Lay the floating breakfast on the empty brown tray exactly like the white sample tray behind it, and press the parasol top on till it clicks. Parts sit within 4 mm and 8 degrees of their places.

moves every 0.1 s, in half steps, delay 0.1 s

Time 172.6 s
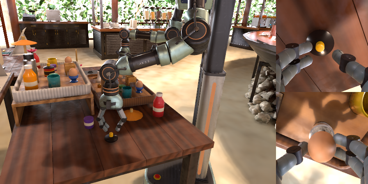C521 R479596610499600500422500562035t500473646i512524647m488525647e558534600 L477609429500600500599500485029t500524645i512478646m488478647e551520432

hold
L501496502
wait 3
L501512502
L502524501
L502530501
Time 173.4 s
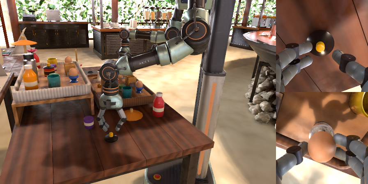C521 R479596610499600500422500562035t500473646i512524647m488525647e558534600 L477609429500600500599500485029t500524645i512478646m488478647e550520432

L502526501499500502500
L501516502
L502504501
hold
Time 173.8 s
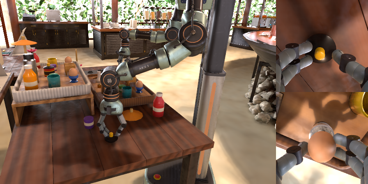C521 R478596610499600500422500562035t500473646i512524647m488525647e558534600 L477615429500600500599500485029t500524645i512478646m488478647e549522435

hold
R502502501 Lt500495500i500505500m500505500
R502504501501500498500 L502498501
R502508501 Lm500505500
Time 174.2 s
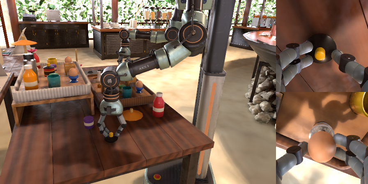C521 R479596610499600500422500562035t500473646i512524647m488525647e558534600 L477615429499600500599501485025t500522645i512480647m488480647e549522435

R502508501 Lt500495500i500505500m500505500
R501510502t500507498i500497499m500496498 Lt500496500i500505500m500505500
R501508502 Lt500496500i500505500m500505500
R503508503 Lt500495500i500505500m500505500
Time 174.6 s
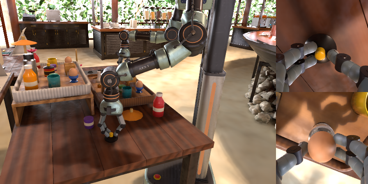C521 R478598610500600500422500562035t500473646i512525647m488525646e557534600 L477615429499600500599501485014t500516645i512485647m488486647e549522435

R504510501 Li500505500m500505500
R502510501 Lt500495500i500505500m500505500
R502510501 Lt500501500i500505500m500501500
R502508501 Lt500497499i500502499m500503499
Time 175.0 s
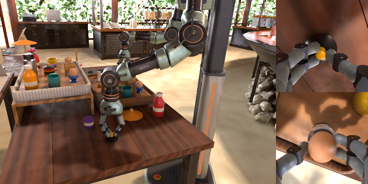C521 R478601610500600500422500562035t500473645i512525647m488525646e557534600 L477615429499600500599501485007t500513646i512490647m488489647e549522435

R502510501 Lt500494497i500503498m500505497
R502506501 Li500501498m500504498
R502502501 Lt500495498i500502499
hold
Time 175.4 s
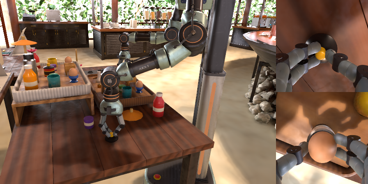C521 R479602610500600500422500562035t500474645i512525647m488525646e557534600 L477615429499600500599501485006t500512645i512490646m488490647e549522435

Li500503499
hold
Rt500503500i500498500m500497500 L502486501
Rt500499500i500499500m500499500 L502468501500498500500m500504499
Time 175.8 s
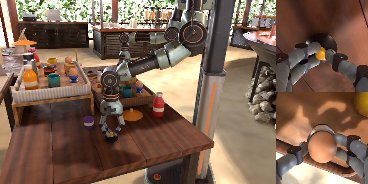C521 R479602610500600500422500562035t500474645i512525647m488526646e557534600 L477615429499600500599501485006t500512645i512490646m488490647e549522435

Rt500498500i500502500m500502500 L502440501500494500500
Rt500497500i500503500m500503500 L502414501500486500500
Rt500497500i500504500m500504500 L502398501500480500500t500495498i500504499m500505498
Rt500493500i500509500m500508500 L502394501500474500500t500494498
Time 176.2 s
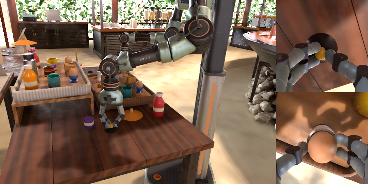C521 R479602610500600500422500562040t500471646i512527647m488528646e557534600 L477602429499600500600501492006t500512645i512490646m488490647e552518429

R501488502t500493500 L502408501501472498500
R501468502t500494500 L501432502501476498500
R498446501i500503500m500503500 L503468503501482498500
R494426500 L501496502500490500500
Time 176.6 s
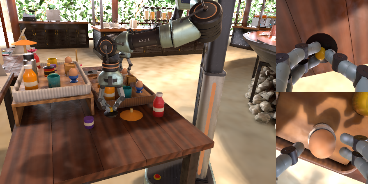C521 R479599610500600500422500562054t500464646i512535647m488534646e557534600 L477586429500600500600500509005t500512645i512490647m488490647e553506417

R480414499 L502508501
R457410497 L502506501500498500500
R438416493
R425422492500498500500
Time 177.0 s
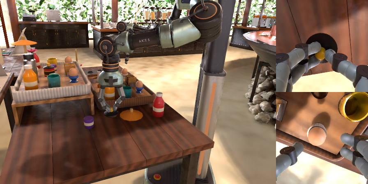C521 R472582610500600500422500562055t500463646i512535647m488535646e553533600 L477587429500600500599500513005t500512645i512490647m488490647e553506417

R420426491
R419432493
R429444493
R445456495
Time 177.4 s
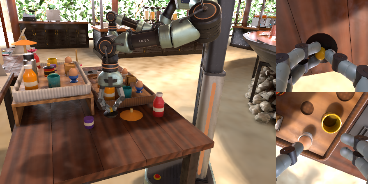C521 R456567608500600500421500561055t500463646i512535647m488535646e535527598 L477587429500600500599500513005t500512645i512490647m488490647e553507417

R466472497
R485486500
hold
hold
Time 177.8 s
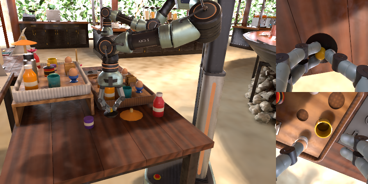C521 R449563607500600500421500561055t500463646i512535647m488535646e526522598 L477587429500600500599500513005t500512645i512490647m488490647e553506417

hold
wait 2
R503500505
hold
hold
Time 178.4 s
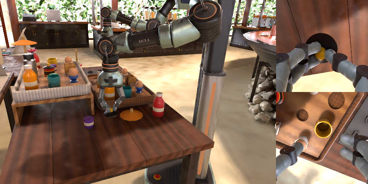C521 R449563607500600500421500561055t500463646i512535647m488535646e526522598 L477587429500600500599500513005t500512645i512490647m488490647e553506417

hold
B500498501
B501493504
B503485509
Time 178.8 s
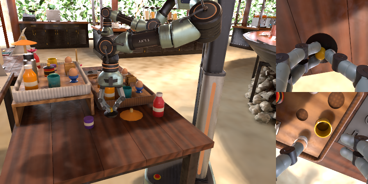C521 R449563607500600500421500561055t500463646i512535647m488535646e527522598 L477587429500600500599500513005t500512645i512490647m488490647e553506417

B505476514
B506468518
B508460523
B509453527
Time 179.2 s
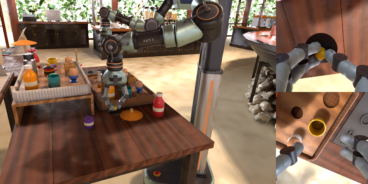C521 R446563611500600500419500559055t500463646i512535647m488535646e524522606 L480587434500600500599500516005t500512645i512490647m488490647e557507425

B511446531
B512441534
B513436537
B514432540
